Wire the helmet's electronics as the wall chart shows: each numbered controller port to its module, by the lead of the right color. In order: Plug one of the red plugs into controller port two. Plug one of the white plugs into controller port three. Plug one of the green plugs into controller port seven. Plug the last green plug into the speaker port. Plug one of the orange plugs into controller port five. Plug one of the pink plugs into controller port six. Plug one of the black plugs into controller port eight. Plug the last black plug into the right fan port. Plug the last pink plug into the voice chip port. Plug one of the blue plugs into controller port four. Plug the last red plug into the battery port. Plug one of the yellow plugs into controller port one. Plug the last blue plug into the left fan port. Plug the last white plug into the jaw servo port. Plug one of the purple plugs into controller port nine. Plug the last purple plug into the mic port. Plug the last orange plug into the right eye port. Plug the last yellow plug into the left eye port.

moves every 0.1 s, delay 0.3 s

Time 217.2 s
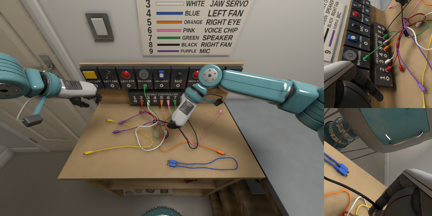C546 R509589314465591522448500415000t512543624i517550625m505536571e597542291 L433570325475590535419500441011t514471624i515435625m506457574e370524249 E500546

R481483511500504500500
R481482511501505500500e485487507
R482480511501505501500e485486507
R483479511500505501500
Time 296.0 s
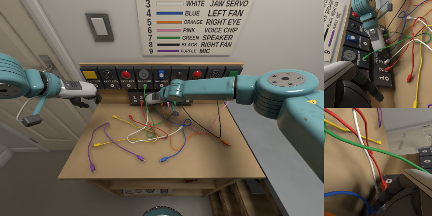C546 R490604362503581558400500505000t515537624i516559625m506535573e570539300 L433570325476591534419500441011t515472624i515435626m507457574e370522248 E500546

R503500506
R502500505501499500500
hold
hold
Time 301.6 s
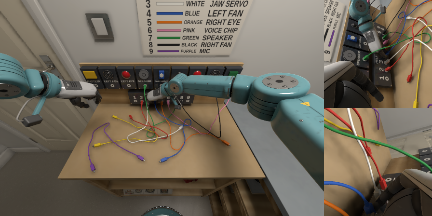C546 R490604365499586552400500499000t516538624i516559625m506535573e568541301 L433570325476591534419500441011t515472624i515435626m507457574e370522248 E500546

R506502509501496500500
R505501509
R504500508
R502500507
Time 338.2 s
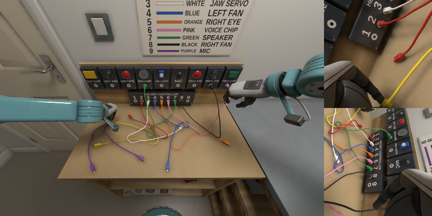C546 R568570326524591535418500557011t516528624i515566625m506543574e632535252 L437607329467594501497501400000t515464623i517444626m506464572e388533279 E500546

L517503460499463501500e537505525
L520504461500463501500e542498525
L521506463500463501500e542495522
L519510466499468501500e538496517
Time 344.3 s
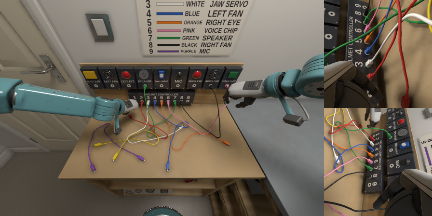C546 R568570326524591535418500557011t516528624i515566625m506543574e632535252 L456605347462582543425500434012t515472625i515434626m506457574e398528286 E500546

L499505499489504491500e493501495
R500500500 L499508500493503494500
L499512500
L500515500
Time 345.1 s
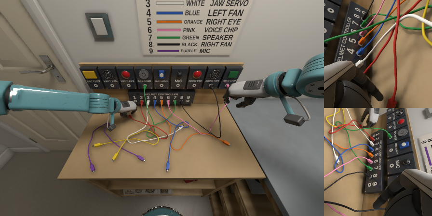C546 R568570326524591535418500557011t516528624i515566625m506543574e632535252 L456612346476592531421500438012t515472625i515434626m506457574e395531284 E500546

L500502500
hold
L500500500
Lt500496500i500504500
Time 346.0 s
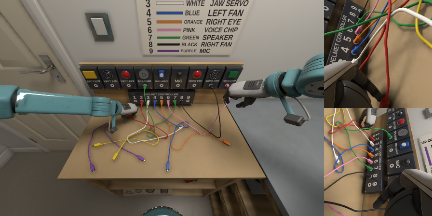C546 R568570326524591535418500557011t516528624i515566625m506543574e632535252 L456615346476592531421500438005t515468625i515438626m506457574e395533284 E500546

Lt501489496i502512495m500500498
Lt502478491i504521490m500500497
Lt504471487i506528486m500500497
Li505527487m500500497
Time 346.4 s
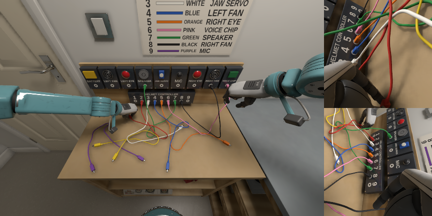C546 R568570326524591535418500557011t516528624i515566625m506543574e632535252 L456615346476592531421500438001t515466625i516442626m506457574e395533284 E500546

Lm500500497
Lm500500497
Lm500500497
Lm499505500
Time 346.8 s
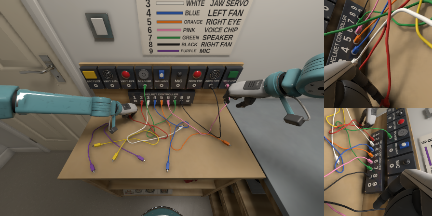C546 R568570326524591535418500557011t516528624i515566625m506543574e632535252 L456615346476592531421500438000t515463624i516443625m506456570e395533284 E500546

Lm499505500
Lm499504501
Lm500503502
Lm500503503
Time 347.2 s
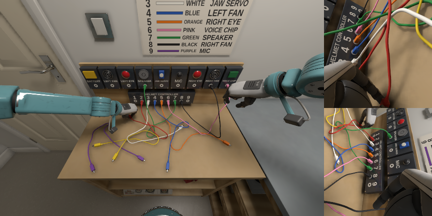C546 R568570326524591535418500557011t516528624i515566625m506543574e632535252 L456615346476592531421500438000t515463624i517443626m506460569e395533284 E500546

hold
hold
hold
hold
hold
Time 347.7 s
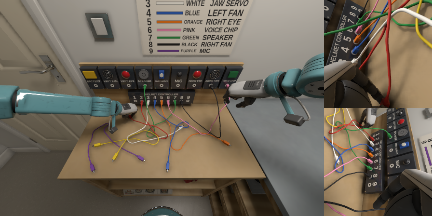C546 R568570326524591535418500557011t516528624i515566625m506543574e632535252 L456615346476592531421500438000t515463624i517443626m505464572e395533284 E500546

L500489500
L500475499
L498457494501501501500
L494446488502504501500
L483447477505510503500e469477466
L471457469507515505500e457492452
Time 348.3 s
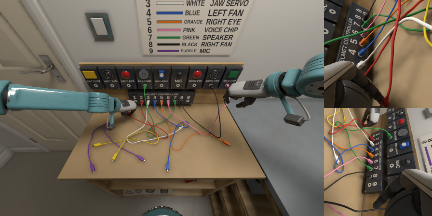C546 R568570326524591535418500557011t516528624i515566625m506543574e632535252 L456604345475592532421500439000t515463624i517443626m505464572e393526282 E500546

L456471475508517505500e455506444
L447482487508518504500e461512443
L446489497508517504500e471514450
L450491503508515503500e480516460
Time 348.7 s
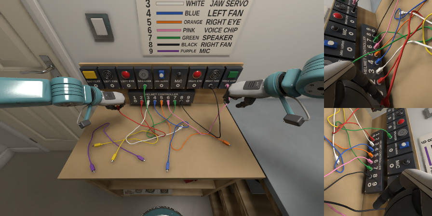C546 R568570326524591535418500557011t516528624i515566625m506543574e632535252 L441585335479586547409500458000t515463624i517443626m505464572e377522264 E500546

L453493507507514502500e488518470
L462492522507513502500e497511492
L473491537506510502500e506504516
L487492538504506501500e509498525
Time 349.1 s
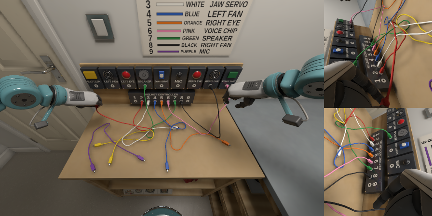C546 R568570326524591535418500557011t516528624i515566625m506543574e632535252 L423581336487580558403501477000t515463624i517443626m505464572e368529245 E500546

L496496527
L499497514
L500500505500500501500
L500500501
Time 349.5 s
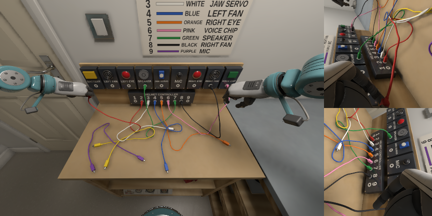C546 R568570326524591535418500557011t516528624i515566625m506543574e632535252 L416578351492576564401501487000t515463624i517443626m505464572e371530253 E500546

hold
hold
L499500506
L499501513
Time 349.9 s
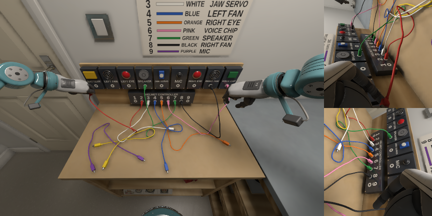C546 R568570326524591535418500557011t516528624i515566625m506543574e632535252 L416578352491576564401500487000t515463624i517443626m505464572e371529254 E500546

L499501516
L500500515
L500499513
L500500510501500500500
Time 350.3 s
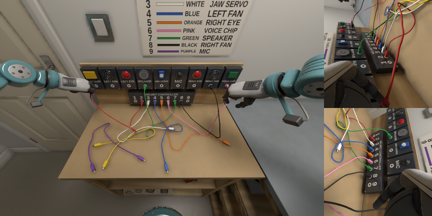C546 R568570326524591535418500557011t516528624i515566625m506543574e632535252 L415579356491576564401500487000t515463624i517443626m505464572e373529258 E500546

L499500508
L498500507
L499500505
hold
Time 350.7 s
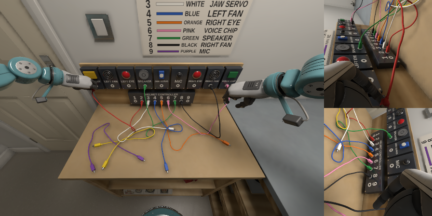C546 R568570326524591535418500557011t516528624i515566625m506543574e632535252 L415579361491576565401500487000t515463624i517443626m505464572e375530261 E500546

hold
hold
L497500505500505500500
L496500507500508500500
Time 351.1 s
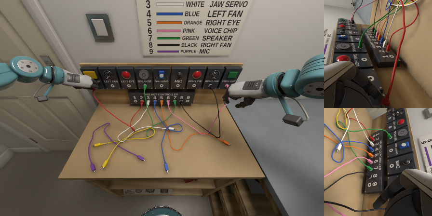C546 R568570326524591535418500557011t516528624i515566625m506543574e632535252 L415579361492576564401500487000t516463624i517443626m505464572e376530262 E500546

L497500507501506500500
hold
hold
hold
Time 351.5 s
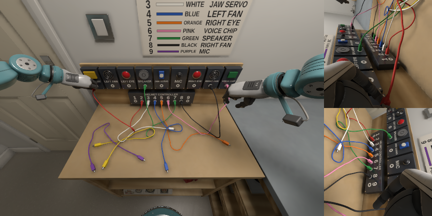C546 R568570326524591535418500557011t516528624i515566625m506543574e632535252 L415579362497576565400500495000t520462624i517442626m505464572e376532264 E500546

hold
hold
hold
L500501497500495500500
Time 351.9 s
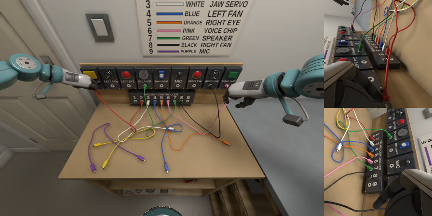C546 R568570326524591535418500557011t516528624i515566625m506543574e632535252 L415578363497576565400500495000t522459623i516443626m505464572e377532264 E500546

L502501490500491500500
L503500484500494500500e492491486
L501499484e493495487
L500500490
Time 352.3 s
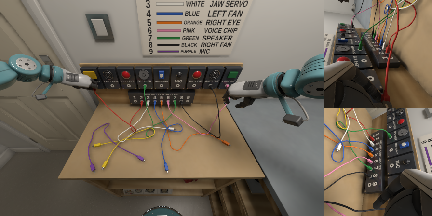C546 R568570326524591535418500557011t516528624i515566625m506543574e632535252 L415579360492576565401500488000t522460623i516442626m505464572e375531262 E500546

hold
hold
hold
L499500501500506500500
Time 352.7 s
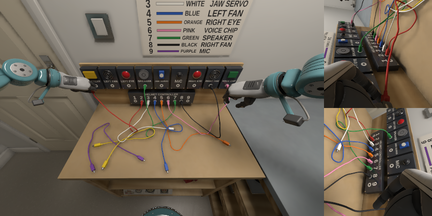C546 R568570326524591535418500557011t516528624i515566625m506543574e632535252 L415578356492576565401500487000t522460623i516441626m505464572e373529258 E500546

L498500501500512500500
L497500502500519500500
L497499502500523500500
L498499503500522500500
L498499503501518500500
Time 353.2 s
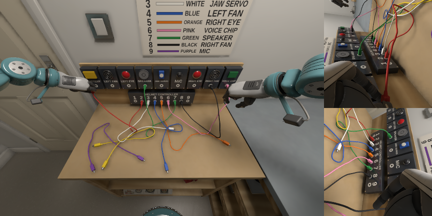C546 R568570326524591535418500557011t516528624i515566625m506543574e632535252 L415578356499576565400500499000t522460623i516441626m505464572e374532260 E500546

L499499502501510500500
hold
hold
hold
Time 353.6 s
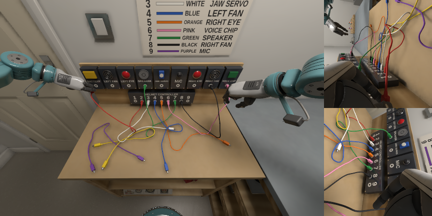C546 R568570326524591535418500557011t516528624i515566625m506543574e632535252 L415578357519575563404500528000t522460623i516441626m505464572e378534267 E500546

hold
hold
L500500505
L500501509501501500500
L500501510
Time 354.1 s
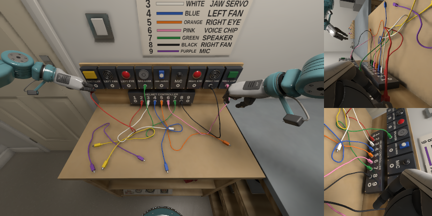C546 R568570326524591535418500557011t516528624i515566625m506543574e632535252 L415578357519575563404500529000t522460623i516441626m505464572e379534267 E500546

L499500508
L500500506
L500500505
hold
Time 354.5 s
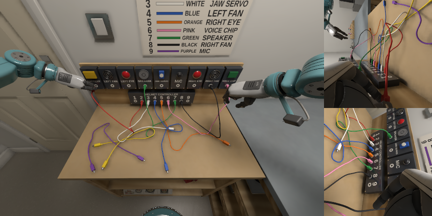C546 R568570326524591535418500557011t516528624i515566625m506543574e632535252 L415578361520575563405500530000t522460623i516441626m505464572e381534271 E500546

hold
hold
hold
L499500503500497500500
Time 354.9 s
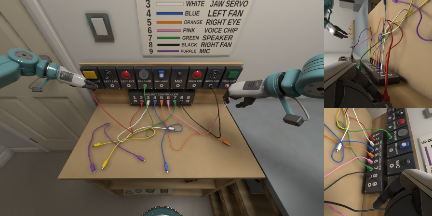C546 R568570326524591535418500557011t516528624i515566625m506543574e632535252 L415578362520575563405500530000t522460623i516441626m505464572e382535272 E500546

L498500504500496500500
L498500504500495500500
L497500505501495500500
hold
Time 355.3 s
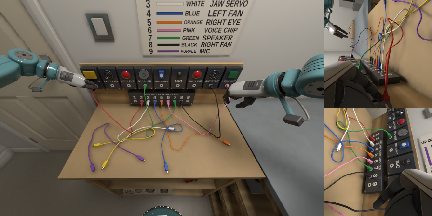C546 R568570326524591535418500557011t516528624i515566625m506543574e632535252 L415578363518575563404500528000t522460623i516441626m505464572e382535272 E500546

hold
hold
hold
hold
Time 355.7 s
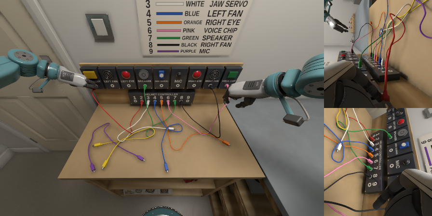C546 R568570326524591535418500557011t516528624i515566625m506543574e632535252 L415578363516575564403500524000t522460623i516440626m505464572e381535271 E500546

hold
hold
L497501505500500501500
L496501507500501501500
L496501508501501500500
